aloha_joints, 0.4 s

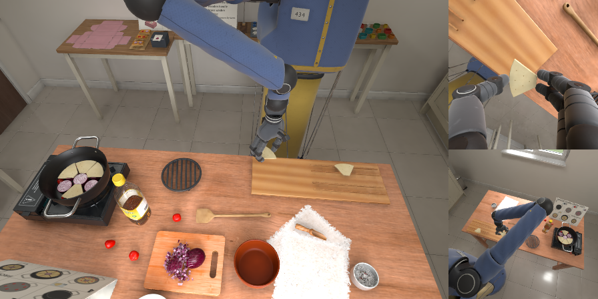R joints 107 25 -129 132 -58 -10 -124, 531 -116 140, 4 -2 -100, 68 -73 4, 53, tips 0 -39 176, 15 36 178, -15 37 178. Torso joints 906. Base. Camera 1222 -150 970, -63 -13 -77, -17 98 -3
[1.869, 0.444, -2.257, 2.297, -1.009, -0.176, -2.172, 0.35, 0.000, -0.039, 0.176, 0.015, 0.036, 0.178, -0.015, 0.037, 0.178, 0.906, 0.000, 0.000, 0.000]

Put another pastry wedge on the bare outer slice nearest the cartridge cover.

[1.939, 0.641, -2.318, 2.321, -1.037, -0.168, -1.959, 0.25, 0.000, -0.036, 0.176, 0.015, 0.033, 0.178, -0.015, 0.034, 0.178, 0.906, 0.000, 0.000, 0.000]
